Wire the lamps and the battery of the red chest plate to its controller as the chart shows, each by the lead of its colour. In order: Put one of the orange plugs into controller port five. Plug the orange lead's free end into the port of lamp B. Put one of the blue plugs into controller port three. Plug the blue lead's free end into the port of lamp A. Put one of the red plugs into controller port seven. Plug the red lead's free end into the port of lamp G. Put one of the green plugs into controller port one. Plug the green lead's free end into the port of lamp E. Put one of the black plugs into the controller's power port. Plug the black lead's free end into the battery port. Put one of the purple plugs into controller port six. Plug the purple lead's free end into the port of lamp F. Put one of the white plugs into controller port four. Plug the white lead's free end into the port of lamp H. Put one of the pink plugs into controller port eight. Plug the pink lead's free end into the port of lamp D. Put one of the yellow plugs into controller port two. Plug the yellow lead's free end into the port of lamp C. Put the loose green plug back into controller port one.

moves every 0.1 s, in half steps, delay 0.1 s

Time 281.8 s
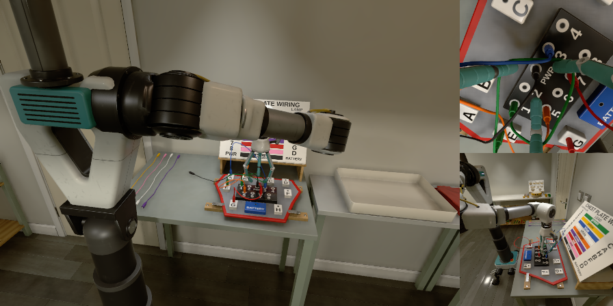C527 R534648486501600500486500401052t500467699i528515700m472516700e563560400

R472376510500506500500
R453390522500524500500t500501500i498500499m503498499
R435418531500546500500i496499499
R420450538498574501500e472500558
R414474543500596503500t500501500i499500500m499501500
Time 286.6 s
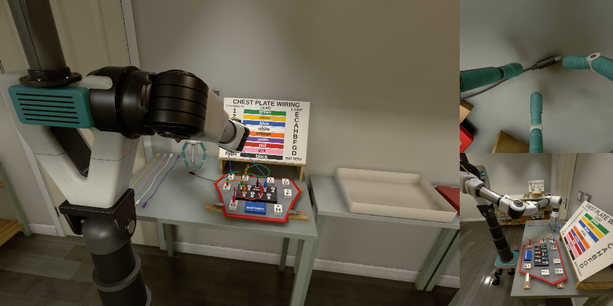C527 R458664525497600501500499600048t500475701i537521699m479512700e503584443

R498532491502520499500t500504501m504498501
R499524493500514500500t500505500m505498500
R499516496t500506499m505497499
R499510498t500507499m506497499
Rt500506499m505497499
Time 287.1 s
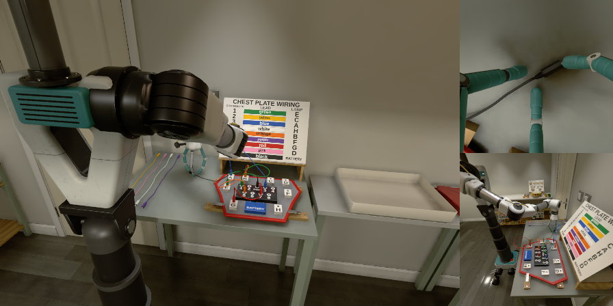C527 R458670524497600502511499599038t500483701i537521699m486508701e502587441

Rt500506499i499501501m505497499
Rt500506499m505497499
Rt500505499i497501501
R498496497506500508500t500504500m503498500
R498494497512500516500i496499500
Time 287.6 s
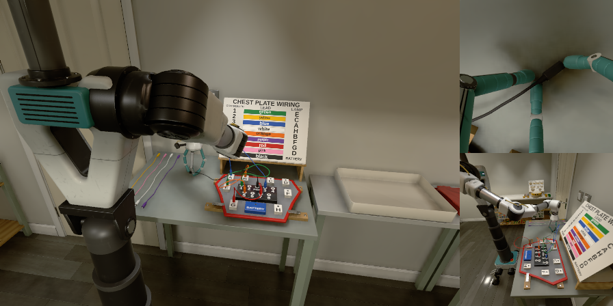C527 R458671524497600502511498599026t500492699i536522700m493504699e502587441

R499490498520500525500i498498500
R499486498523500533500i501499500
R499482498527500537500
R500480497530500540500i502500500
R500478497530500540500
